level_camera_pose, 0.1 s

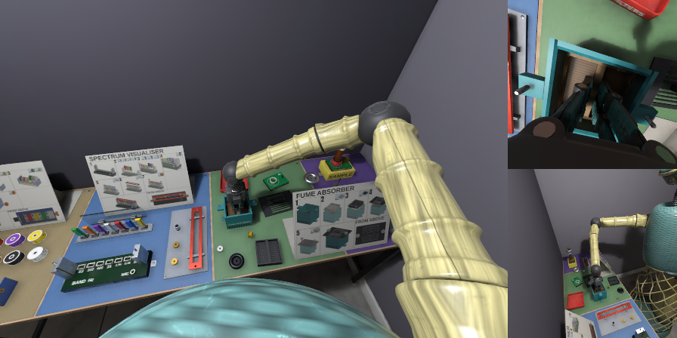R -75 767 500, 0 100 0, 98 0 18, 11. Base. Head 6 46. Camera 849, 0 72 70, 100 0 0
R481692375500600500598500518011 B500500500 E500500

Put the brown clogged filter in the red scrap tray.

R481686375500600500598500518000 E501500
